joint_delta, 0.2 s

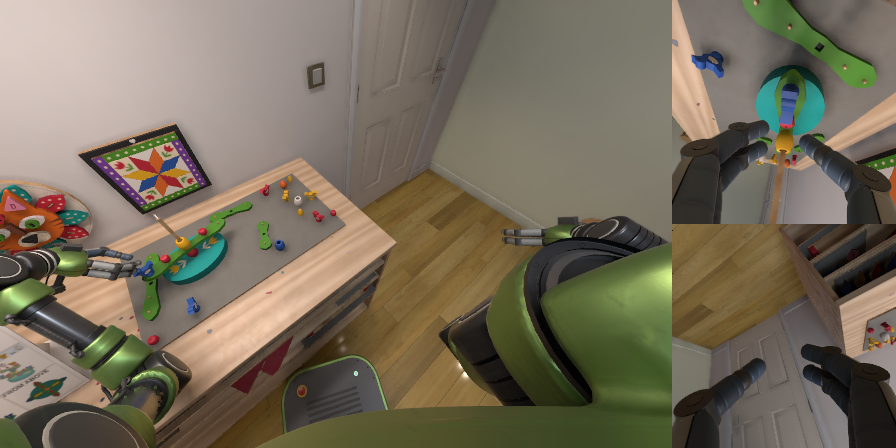R joints 75 16 132 20 -106 -134, 316 -596 209, 62 16 -76, -1 98 20, 35, tips 0 -27 146, 12 25 147, -12 26 147. L joints 43 23 112 31 -97 -158, 529 457 175, 28 -51 -82, 81 58 -9, 30, tips 0 24 145, 12 -23 147, -12 -23 147. Torso joints 583. Base. Camera 104 -19 730, 58 -16 -80, -26 -97 0

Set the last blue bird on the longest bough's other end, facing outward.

R500479493497526490499t500500500i500501500m500500500 L500502500500498501499t500500500i500500500m500500500 T515 B500500500
